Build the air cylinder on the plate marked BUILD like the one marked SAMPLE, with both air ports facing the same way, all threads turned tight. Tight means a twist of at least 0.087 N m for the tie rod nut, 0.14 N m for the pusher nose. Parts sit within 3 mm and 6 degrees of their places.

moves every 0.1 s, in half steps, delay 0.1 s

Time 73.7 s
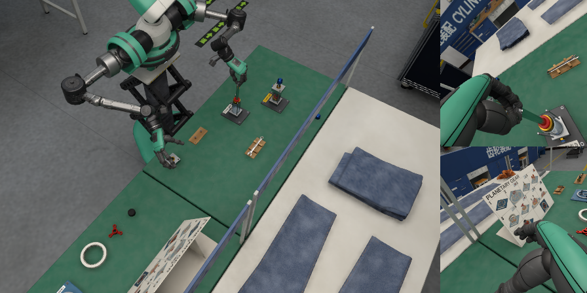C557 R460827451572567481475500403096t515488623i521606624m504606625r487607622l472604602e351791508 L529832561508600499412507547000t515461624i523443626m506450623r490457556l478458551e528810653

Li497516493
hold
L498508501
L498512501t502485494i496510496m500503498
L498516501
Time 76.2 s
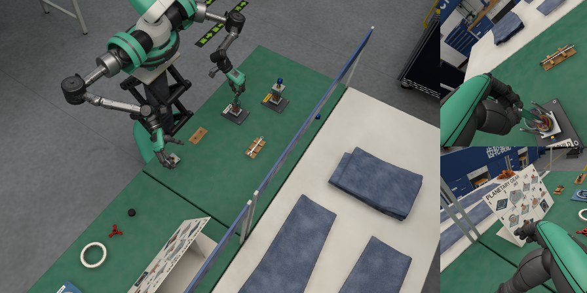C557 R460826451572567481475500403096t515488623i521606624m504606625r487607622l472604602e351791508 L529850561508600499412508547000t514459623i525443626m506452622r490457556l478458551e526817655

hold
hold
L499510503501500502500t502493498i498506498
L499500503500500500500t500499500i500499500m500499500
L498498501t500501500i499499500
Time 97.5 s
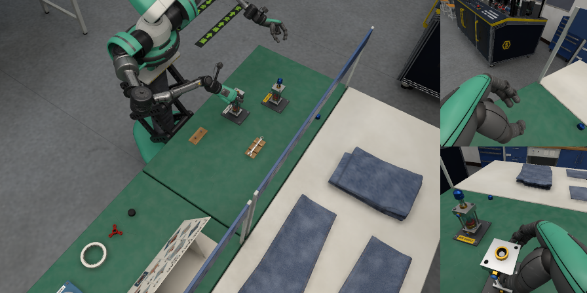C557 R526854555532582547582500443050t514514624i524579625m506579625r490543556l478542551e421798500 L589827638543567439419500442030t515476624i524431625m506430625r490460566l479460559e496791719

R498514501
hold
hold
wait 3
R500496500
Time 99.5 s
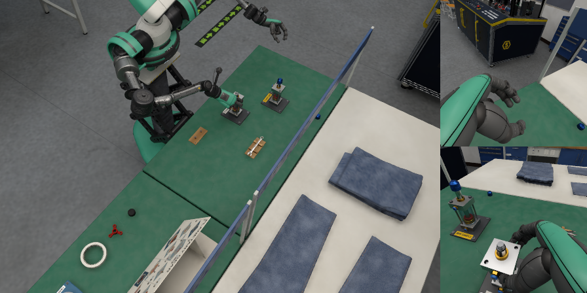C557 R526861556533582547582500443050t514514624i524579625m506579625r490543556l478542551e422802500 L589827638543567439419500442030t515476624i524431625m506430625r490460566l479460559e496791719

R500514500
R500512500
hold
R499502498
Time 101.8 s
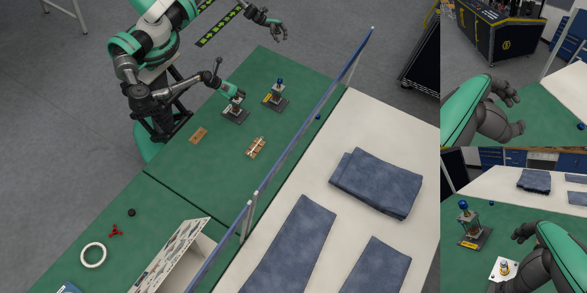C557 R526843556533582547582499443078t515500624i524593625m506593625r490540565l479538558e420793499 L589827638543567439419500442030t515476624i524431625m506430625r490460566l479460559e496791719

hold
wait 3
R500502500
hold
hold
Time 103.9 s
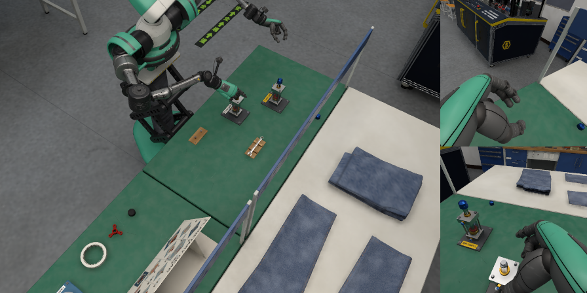C557 R526843556533582547582500443064t515493624i515601625m506543574r490540566l479539559e420793499 L589827638543567439419500442030t515476624i524431625m506430625r490460566l479460559e496791719

Rt500512492i500491499
Rt500512484i500491491
Rt501510485i500489484
Rt501510490i501489484
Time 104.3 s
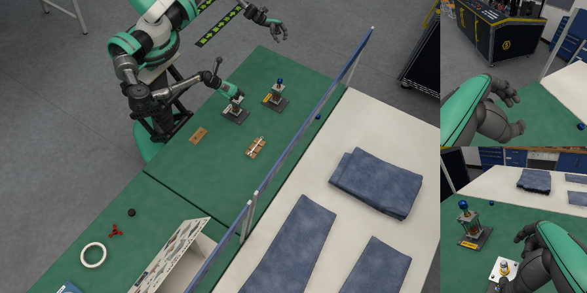C557 R526843556533582547582500443037t516512614i515585621m506543574r490540566l479539559e420793499 L589827638543567439419500442030t515476624i524431625m506430625r490460566l479460559e496791719

Rt501512496i501490490
Rt501510498i502490496
Rt501510499i501491499
Rt500502500i500499500
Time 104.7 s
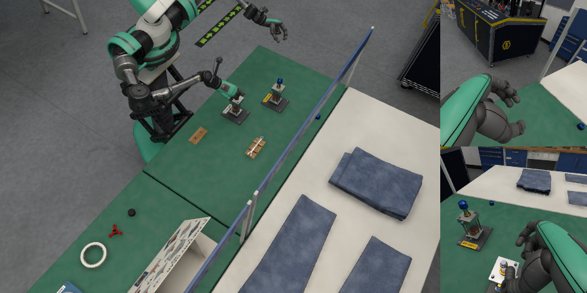C557 R526843556533582547582500443018t517524606i517572608m506543574r490540566l479539559e420793499 L589827638543567439419500442030t515476624i524431625m506430625r490460566l479460559e496791719

Rt499500499i500496498m500500499r500500499l500500499
Rt499495500i500496500m500501500r500501500l500500501
Rt500501500m500500501r500500501l500500501
Rt501503500i500497501m500500501r500500501
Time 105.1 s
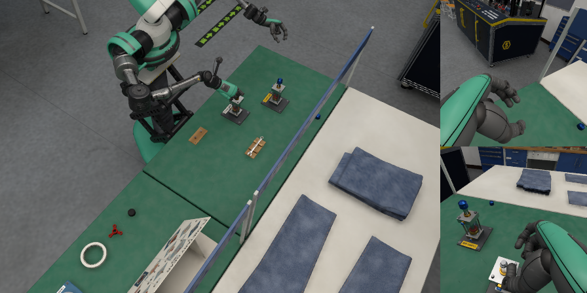C557 R526843556533582547582500443015t516525606i517568607m506543574r490540566l479539559e420793499 L589827638543567439419500442030t515476624i524431625m506430625r490460566l479460559e496791719

Rt501504500
Rt500501499i500498499
Rt500505498i501492497m500500498r500500498l500500498
Rt500501500i500499500m500501500r500500499l501500500
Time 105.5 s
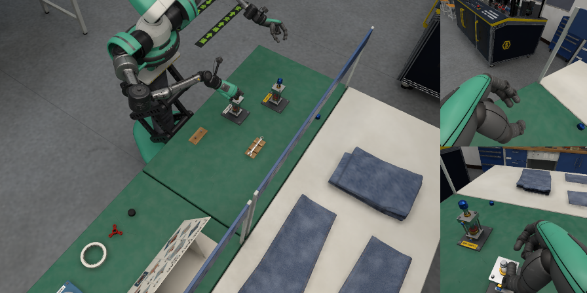C557 R526843556533582547582500443011t517528606i517565608m506543574r490540567l479539560e420793499 L589827638543567439419500442030t515476624i524431625m506430625r490460566l479460559e496791719

Rt501503499i501496499m500500499r500500499l500500499
Rt500499501i499504501m500500501r500500501l500500501
Rt500499501
R494502496498502501500i499503501
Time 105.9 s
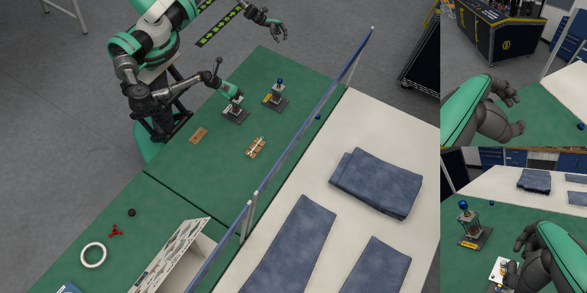C557 R526843556533582547582500443008t518530605i518563607m506543574r490540566l479539559e420793499 L589827638543567439419500442030t515476624i524431625m506430625r490460566l479460559e496791719

R480512488495506503500
R465522475492508506500e478494493
R451530466489512510500
R443536459486516512500
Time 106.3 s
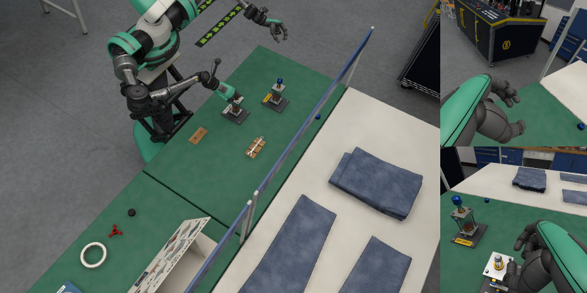C557 R522846553533584543580499440010t517529606i518565608m506543574r490540566l478539560e417793498 L589827638543567439419500442030t515476624i524431625m506430625r490460566l479460559e496791719

R436542454484518513500
R433546451483518515500
R430546450484518517500e464502491
R430546450484518517500e464500491
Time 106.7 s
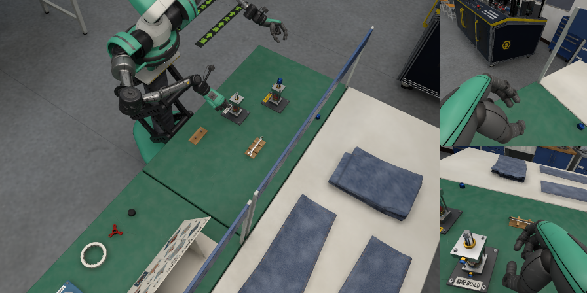C557 R509855543529591529572499430010t517529606i518565608m506543574r490540566l478539560e409794496 L589827638543567439419500442030t515476624i524431625m506430625r490460566l479460559e496791719

R430546450486518516500e469506496
R430548450487518518500e469508496
R432546449487518518500
R432546449487518518500
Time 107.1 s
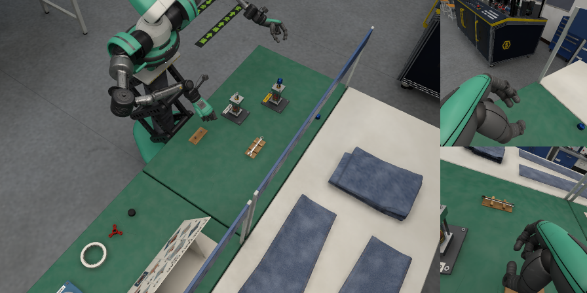C557 R491867530519597514560500420010t517529606i518565608m506543574r490540566l478539560e400796494 L589827638543567439419500442030t515476624i524431625m506430625r490460566l479460559e496791719

R432548449488518520500
R436544454489518519500
R445538458490516516500e484504499
R452532464492514515500
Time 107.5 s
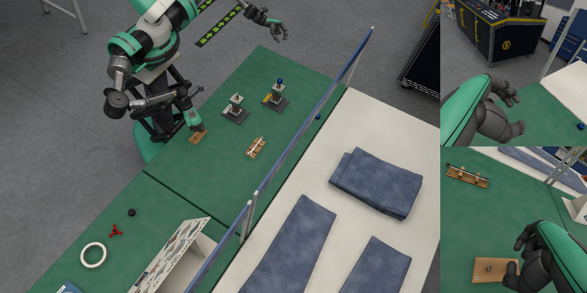C557 R478876520509599505550500414010t517529606i518565608m506543574r490540566l478539560e395799494 L589827638543567439419500442030t515476624i524431625m506430625r490460566l479460559e496791719

R463524472493510513500
R476518483495506507500
R489508492497504504500
hold
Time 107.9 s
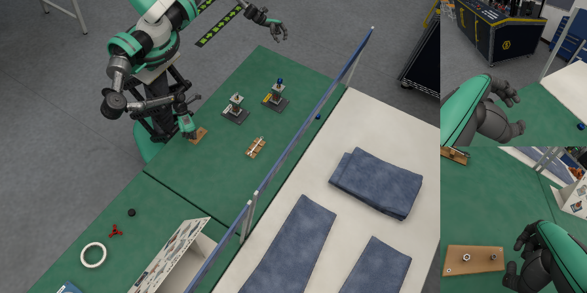C557 R469882513500600500543500410010t517529606i518565608m506543574r490540566l478539560e392799494 L589827638543567439419500442030t515476624i524431625m506430625r490460566l479460559e496791719

hold
hold
hold
R513514507500498500500
R524530512
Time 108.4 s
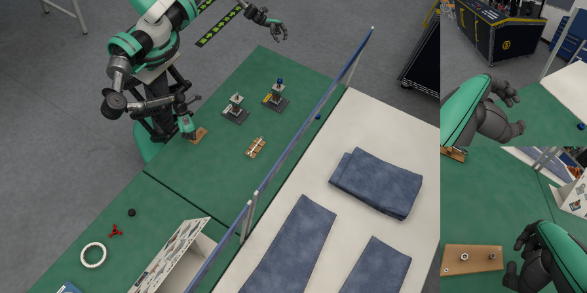C557 R469882513500600500543500410010t517529606i518565608m506543574r490540566l478539560e392799494 L589827638543567439419500442030t515476624i524431625m506430625r490460566l479460559e496791719

R524532512502498499500
R518526509
R509522504
R501520502e513506503
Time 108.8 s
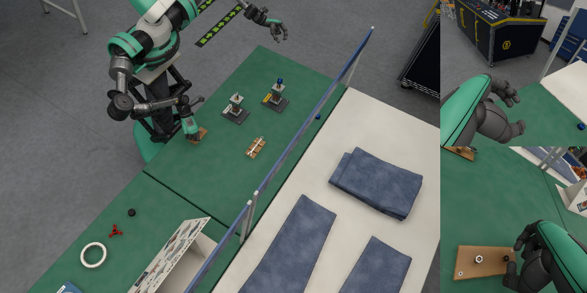C557 R474889516500600500544500410010t517529606i518565608m506543574r490540566l478539560e400803495 L589827638543567439419500442030t515476624i524431625m506430625r490460566l479460559e496791719

R498520501e510504502
R501518502e510504502
hold
R499502498
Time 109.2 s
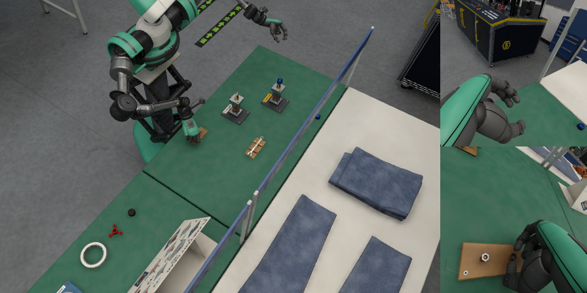C557 R474893516500600500544500410010t517529606i518565608m506543574r490540566l478539560e402804495 L589827638543567439419500442030t515476624i524431625m506430625r490460566l479460559e496791719

R499500498
hold
Rt500503500i500497500
Rt500505500i500495500
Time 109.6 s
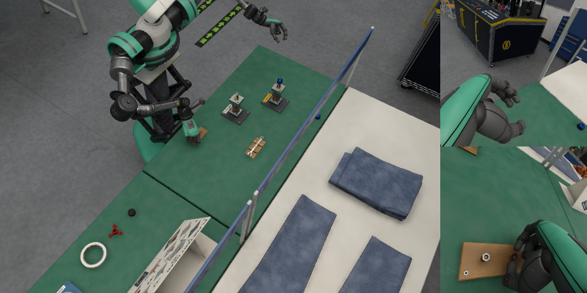C557 R474893516500600500544500410010t517530606i518565608m506543574r490540566l478539560e402804495 L589827638543567439419500442030t515476624i524431625m506430625r490460566l479460559e496791719

Ri501495500
Ri501495500
Ri501495500
Rt500501500i500495500
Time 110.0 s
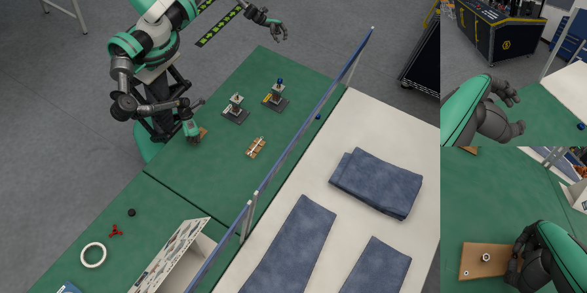C557 R474893516500600500544500410002t517534606i519559608m506543574r490540566l478539560e402804495 L589827638543567439419500442030t515476624i524431625m506430625r490460566l479460559e496791719

Rt500497500i500495500
Rt500500499i500499499r500500499l500500499
Rt500502498i500499498m500500497r500500497l500500497
Rt501504498i501498498l501500497
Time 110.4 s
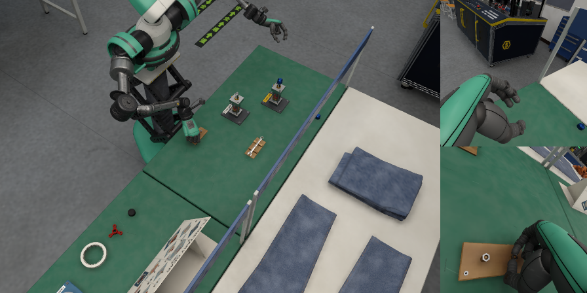C557 R474893516500600500544500410002t517533606i519556608m506543574r490540566l478539559e402804495 L589827638543567439419500442030t515476624i524431625m506430625r490460566l479460559e496791719

Rm500500497r500500497
Rt500502500m500500497r500500497l501501498
Rm500500497
Rr500501498l500501498
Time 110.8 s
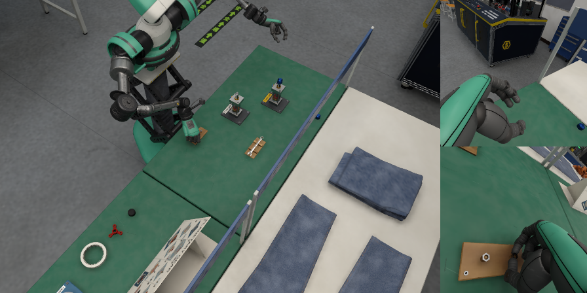C557 R474893516500600500544500410000t517535606i519556607m506543569r490540562l479540556e402804495 L589827638543567439419500442030t515476624i524431625m506430625r490460566l479460559e496791719

Rm500500498
hold
hold
R500484500
R503472501499498498500
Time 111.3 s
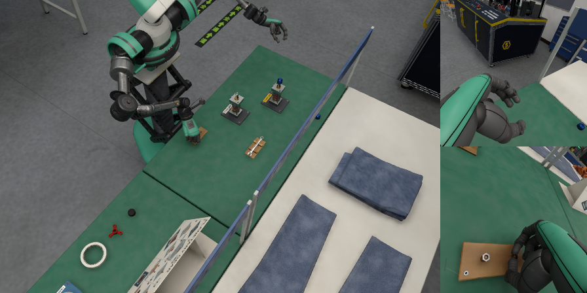C557 R474893516500600500544500410000t517535606i519556607m506543567r490541561l479540555e401803495 L589827638543567439419500442030t515476624i524431625m506430625r490460566l479460559e496791719

R514472502499490498500
R526478503500482500500
R539480502500476500500
R550480501500470500500
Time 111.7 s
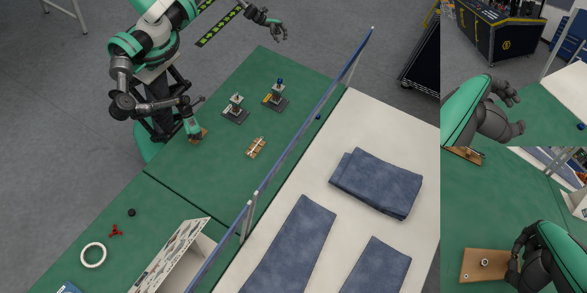C557 R478887516501600500552500415000t517535606i519556607m506543567r490541561l479540555e401801495 L589827638543567439419500442030t515476624i524431625m506430625r490460566l479460559e496791719

R555480501500466500500
R555478503500464500500e519478502
R555476503500464500500
R557476502500464500500
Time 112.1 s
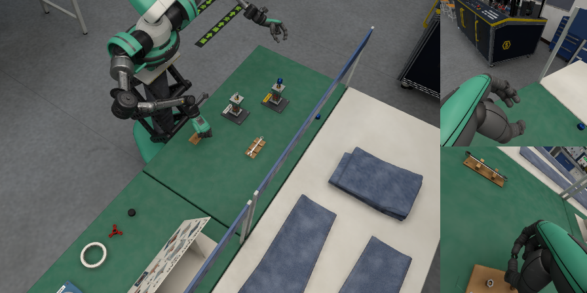C557 R488884517500600500570500428000t517535606i519556607m506543567r490541561l479540555e405798495 L589827638543567439419500442030t515476624i524431625m506430625r490460566l479460559e496791719

R558478504500464500500
R554478504502464499500
R548478507502464499500
R547478510499464498500e524480508
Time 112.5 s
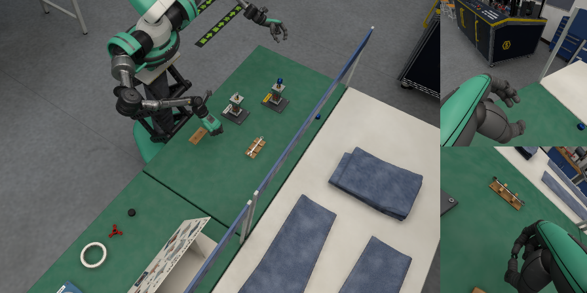C557 R502878518500600500588501453000t517535606i519556607m506543567r490541561l479540555e410794496 L589827638543567439419500442030t515476624i524431625m506430625r490460566l479460559e496791719

R545478513499464498500
R540476513500464500500
R537480515500464500500
R537478515502464499500
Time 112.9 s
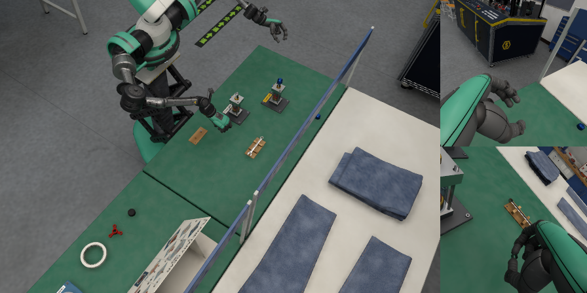C557 R511874520500600500597500475000t517535606i519556607m506543567r490541561l479540555e414791498 L589827638543567439419500442030t515476624i524431625m506430625r490460566l479460559e496791719

R535478516502464499500
R532478519500464500500
R529476521499464498500e523488511
R527476522499464498500
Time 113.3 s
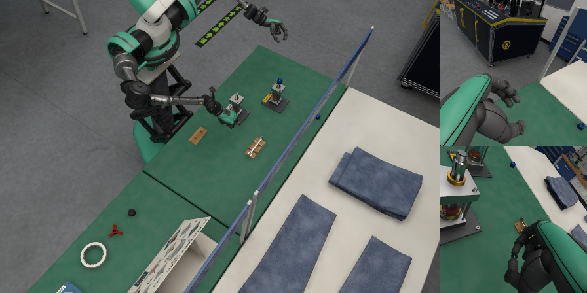C557 R518870524499600500600501502000t517535606i519556607m506543567r490541561l479540555e420788500 L589827638543567439419500442030t515476624i524431625m506430625r490460566l479460559e496791719

R524478526500464500500
R523478527500464500500
R519478529500462500500
R515478530500462500500
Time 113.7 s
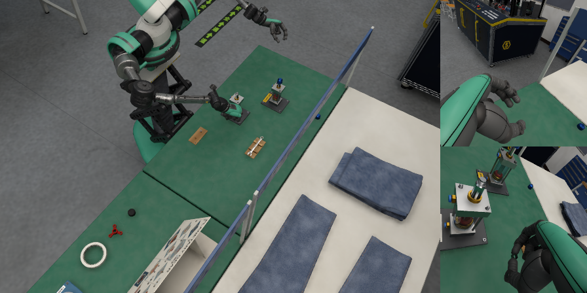C557 R524865529500600500596500529000t517535606i519556607m506543567r490541561l479540555e424789502 L589827638543567439419500442030t515476624i524431625m506430625r490460566l479460559e496791719

R513478534502462499500t502502499r499501499
R511478535502464499500
R509478536500464500500e522506513
R506478538500464500500
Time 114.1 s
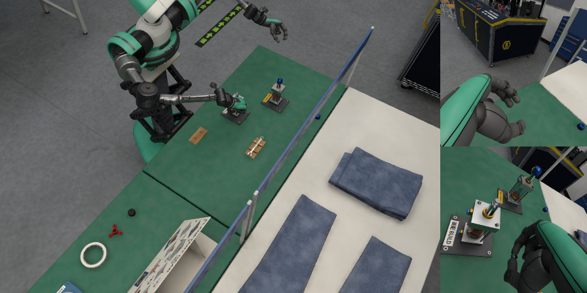C557 R527860536500600500584500554000t518534606i519556607m506543567r490541560l479540554e428794503 L589827638543567439419500442030t515476624i524431625m506430625r490460566l479460559e496791719

R504478538500464500500
R504480538500464500500
R506478538500464500500
R505478536500466500500
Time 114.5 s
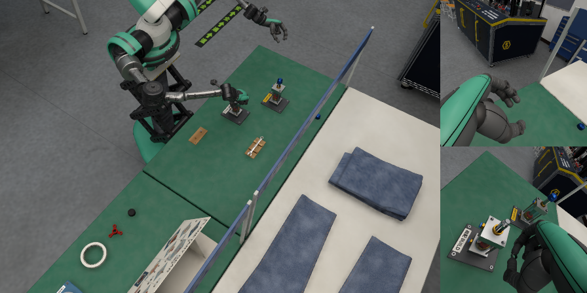C557 R529855546500600500563500577000t519534606i519556607m506543567r490542560l479540554e436796508 L589827638543567439419500442030t515476624i524431625m506430625r490460566l479460559e496791719

R505484531500470500500
R504490525500476500500
R502504517500486500500e515500512
R499520507500494500500
